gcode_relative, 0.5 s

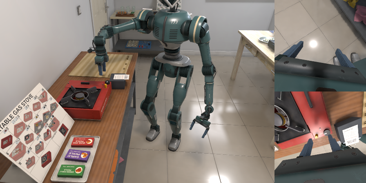R 569 -237 992, 2 0 -100, -94 -34 -1, 52. L 224 370 467, 51 -17 -84, -35 -94 -2, 110. Base. Camera 1503 630 1618, -71 -45 -53, -53 85 -1

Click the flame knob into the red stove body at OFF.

T1 G91 G1 X22.6 Y-2.9 Z43.6 A0.1 B-0.5 C-11.2 S59.5
